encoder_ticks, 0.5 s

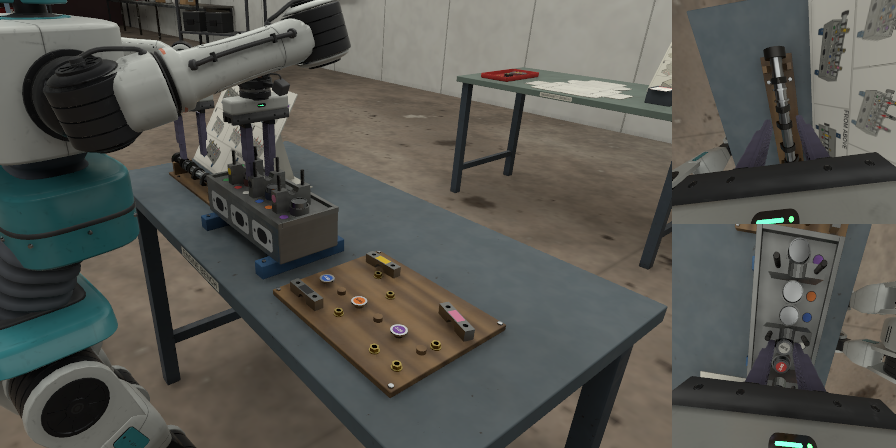R joints 105 16 -104 95 -77 80 -6, 439 -31 135, 0 -1 -100, -99 15 0, 34. L joints 91 58 -97 91 -89 84 -65, 494 345 85, 0 0 -100, 99 -15 0, 45. Torso joints 359. Base. Camera -178 -865 504, 65 63 -43, 70 -71 1
3238,2235,867,3126,1174,2957,1979,34,3086,2704,947,3081,1032,3006,1305,45,359,0,0,2048

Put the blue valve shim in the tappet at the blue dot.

3282,2241,906,3114,1219,3010,1967,34,3086,2704,947,3081,1032,3006,1305,45,359,0,0,2048
